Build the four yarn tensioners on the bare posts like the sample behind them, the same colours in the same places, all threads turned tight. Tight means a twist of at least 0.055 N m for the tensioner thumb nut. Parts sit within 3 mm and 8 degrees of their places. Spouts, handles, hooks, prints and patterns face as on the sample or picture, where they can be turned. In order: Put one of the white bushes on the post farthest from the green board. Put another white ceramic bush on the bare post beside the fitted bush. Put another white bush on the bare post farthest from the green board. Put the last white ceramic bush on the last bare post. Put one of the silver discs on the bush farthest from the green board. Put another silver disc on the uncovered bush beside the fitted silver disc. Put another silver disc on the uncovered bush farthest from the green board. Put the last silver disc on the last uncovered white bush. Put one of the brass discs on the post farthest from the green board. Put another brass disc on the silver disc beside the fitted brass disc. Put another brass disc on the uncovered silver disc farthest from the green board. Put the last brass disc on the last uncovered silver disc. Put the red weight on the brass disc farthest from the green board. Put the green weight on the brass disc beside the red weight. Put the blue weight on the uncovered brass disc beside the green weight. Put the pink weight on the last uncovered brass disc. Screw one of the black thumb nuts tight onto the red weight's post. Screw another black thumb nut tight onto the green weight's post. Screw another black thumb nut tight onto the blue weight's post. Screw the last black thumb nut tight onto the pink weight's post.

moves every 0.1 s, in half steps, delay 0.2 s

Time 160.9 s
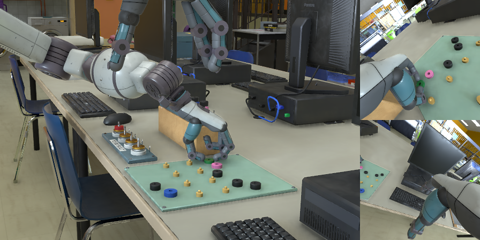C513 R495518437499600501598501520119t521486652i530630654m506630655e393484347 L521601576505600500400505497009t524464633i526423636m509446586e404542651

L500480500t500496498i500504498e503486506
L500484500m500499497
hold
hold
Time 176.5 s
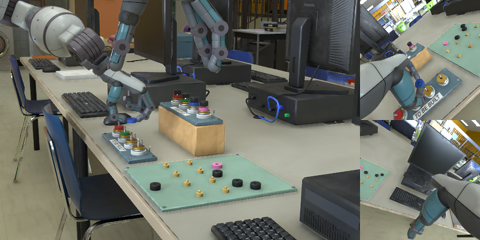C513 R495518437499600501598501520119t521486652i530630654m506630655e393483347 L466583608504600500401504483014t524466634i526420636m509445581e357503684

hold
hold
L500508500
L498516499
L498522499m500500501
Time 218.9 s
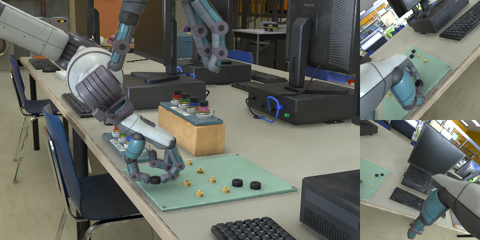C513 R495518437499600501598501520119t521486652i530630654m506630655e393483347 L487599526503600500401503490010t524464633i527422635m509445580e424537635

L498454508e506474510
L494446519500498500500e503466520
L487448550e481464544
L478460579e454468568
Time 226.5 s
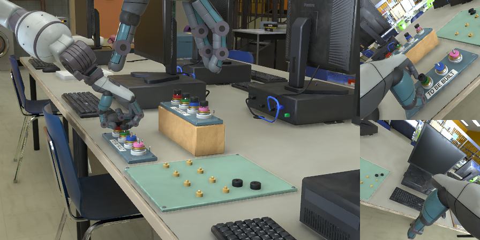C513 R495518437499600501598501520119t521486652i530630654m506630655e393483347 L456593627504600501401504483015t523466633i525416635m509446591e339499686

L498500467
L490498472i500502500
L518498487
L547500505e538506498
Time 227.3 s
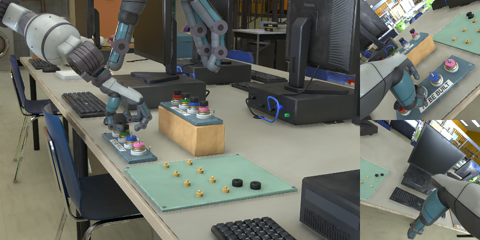C513 R495518437499600501598501520119t521486652i530630654m506630655e393483347 L463593620503600500401503484016t526468634i526418635m509446592e348502685

L505502537t497498499
L511502531t497497499
L484500512
L453498495t500498499
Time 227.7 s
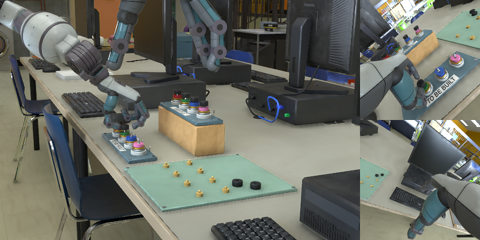C513 R495518437499600501598501520119t521486652i530630654m506630655e393483347 L462593627504600501401504483016t523468634i526417636m509446593e343500685

L465498485t501500500
L499500481t501501500
L517502473
L514502466
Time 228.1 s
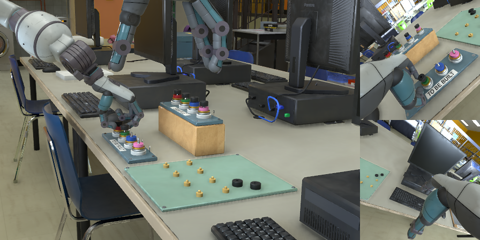C513 R495518437499600501598501520119t521486652i530630654m506630655e393483347 L456593627504600501401504483014t523466633i525416636m509446593e339499686

L498500467i500502499
L490498472i500502499
L518498487
L547500505
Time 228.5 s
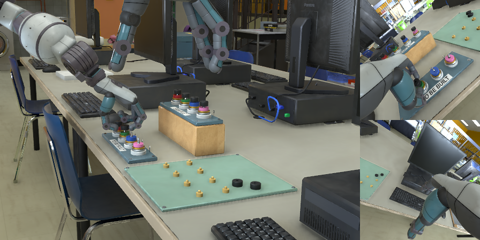C513 R495518437499600501598501520119t521486652i530630654m506630655e393483347 L458593620503600501401503483016t524467633i525416636m509446593e344502685

L534502516
L501502519
L484500530i500499500
L489500537
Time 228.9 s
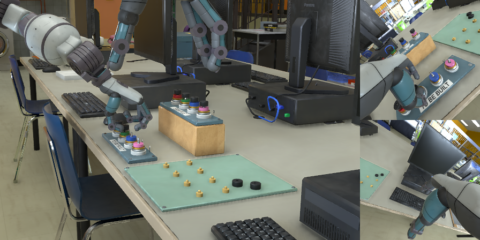C513 R495518437499600501598501520119t521486652i530630654m506630655e393483347 L463593621503600500401503483016t526468633i526417635m509446593e347503685

L504500539e487484502
L514502533t498497499
L515500518
L506500506
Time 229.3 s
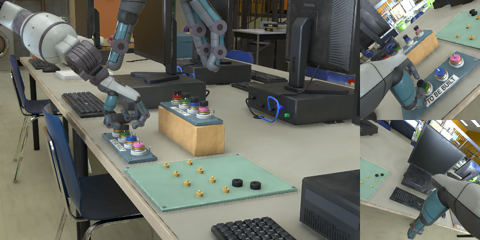C513 R495518437499600501598501520119t521486652i530630654m506630655e393483347 L461593627504600501401504483016t524468634i526417635m509446593e343501685

hold
hold
L467498493t501499500
L444496485
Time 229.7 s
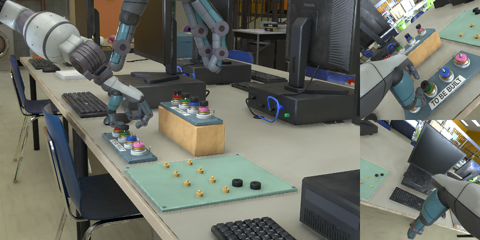C513 R495518437499600501598501520119t521486652i530630654m506630655e393484347 L463593629503600501401504483015t523466633i526416635m509446593e344500685

L464496483t501500500
L500498479t501501500
L517500473i500502500
L511502467
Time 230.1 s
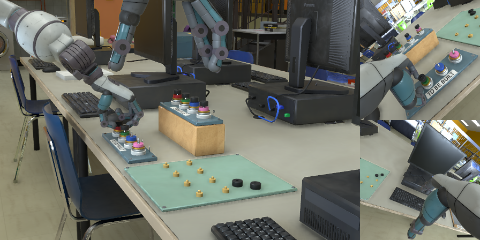C513 R495518437499600501598501520119t521486652i530630654m506630655e393484347 L456592627504600501402504483015t524465633i525415636m509446593e340499686

L496500466t500501500i500504499
L490500472
L518500487
L547500505i501503499
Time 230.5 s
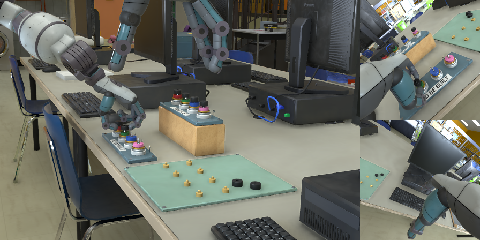C513 R496518437499600501598501520119t521486652i530630654m506630655e393484347 L458592621503600500401503483015t524466633i525415636m509446593e343501685

L534500516i500501500
L500500521i500499500
L484500530
L489500537
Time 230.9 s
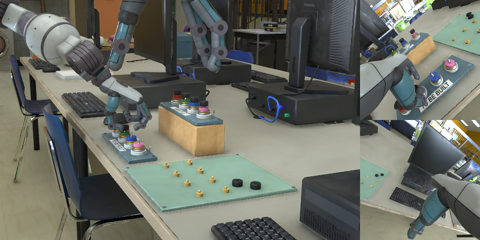C513 R495518437499600501598501520119t521486652i530630654m506630655e393484347 L463592621503600500401503484015t526468633i526418635m509446593e346503685

L503500536e487484502
L509502530t498498499
L484500512
L455500496
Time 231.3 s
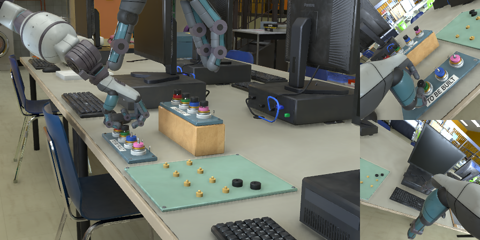C513 R495518437499600501598501520119t521486652i530630654m506630655e393483347 L461592627504600501401504483016t524468633i526417635m509446593e343500685

L466498486500500500500
L500500479t501500500
L515502472i500501500
L512502466
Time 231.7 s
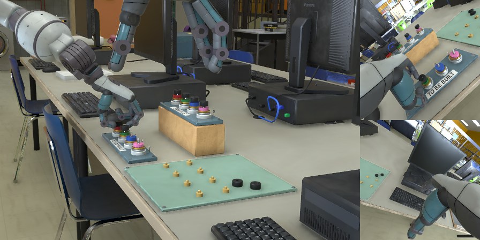C513 R495518437499600501598501520119t521486652i530630654m506630655e393483347 L456592627504600501401504483015t523466633i525416635m509446593e339498686

L497500464i500503500
L491500470
L518500487
L547500505i500502499
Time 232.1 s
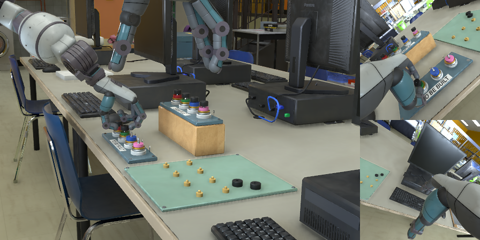C513 R495518437499600501598501520119t521486652i530630654m506630655e393483347 L458592620503600500401503483015t524466633i525415636m509446593e344501685

L533500515i500500499
L498500520i500499500
L484498530i500499500
L489500537t497500500
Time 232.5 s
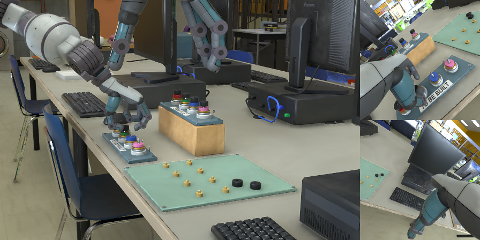C513 R495518437499600501598501520119t521486652i530630654m506630655e393483347 L463593620503600500401503484015t525467633i526418635m509446593e348503685

L504500539t496499500
L509502534
L484500516t496498499
L455500498
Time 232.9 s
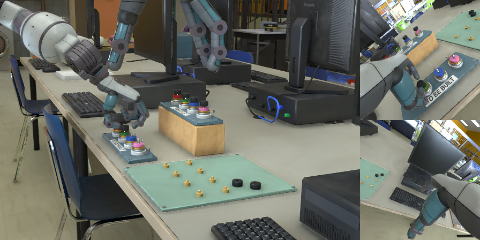C513 R495518437499600501598501520119t521486652i530630654m506630655e393483347 L461592627503600500401503483017t525469634i526417635m509446593e343501685

L466500486t500499500
L498500478t502500500e516500500
L515500472
L513500464
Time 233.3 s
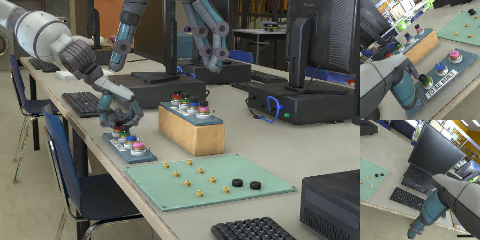C513 R495518437499600501598501520119t521486652i530630654m506630655e393483347 L456592627504600501401504483015t522466633i525416635m509446593e338499686

L499500461i500502499
L488498468i501503499
L500500488
L515502510i501504499
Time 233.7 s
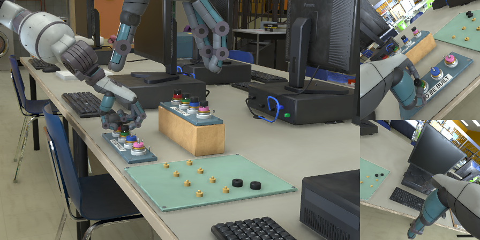C513 R496518437499600501598501520119t521486652i530630654m506630655e393483347 L458593621503600500401503483016t524466633i525415636m509446593e343500685

L518502521
L510500524i499500500
L501498514i499499500
L498498508
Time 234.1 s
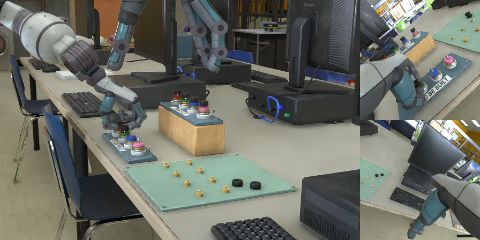C513 R495518437499600501598501520119t521486652i530630654m506630655e393483347 L459593622503600501401503483014t524467633i526418635m509446593e344501685

hold
hold
hold
Lt500497500i500503500
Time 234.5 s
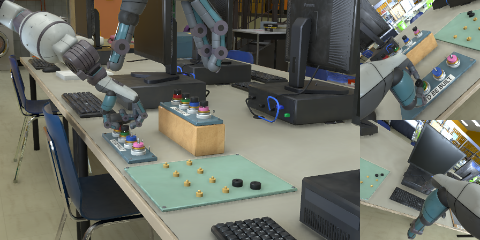C513 R495518437499600501598501520119t521486652i530630654m506630655e393483347 L459592624503600500401503483015t524466633i526417635m509446593e343500685

Lt500495500i501504500
Li501504500
Li500501500
Lt500501499i500502499m500500499
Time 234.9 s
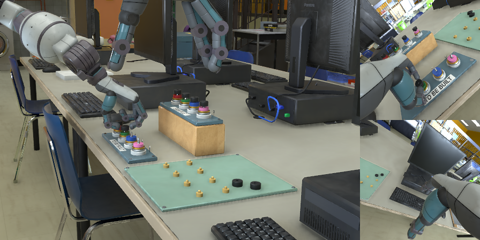C513 R495518437499600501598501520119t521486652i530630654m506630655e393483347 L459592624503600500401503483010t524464633i526420635m509446593e343500685

Lt500497498i500505498m500500497
Lt501493497i502508497m500501496
Li502508497m500500496
L500500500500506500500t501492497i502509497m500500496
L502500501500516500500t501492497m500500496
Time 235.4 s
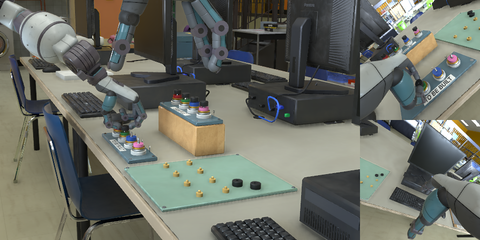C513 R495518437499600501598501520119t521486652i530630654m506630655e393483347 L459593624503600500401503483008t524462632i527422635m509446589e343500685

L504500502500526500500m500500496
L504500502500534500500m500500496
L503500499500538500500m500500496
L503500499498540499500
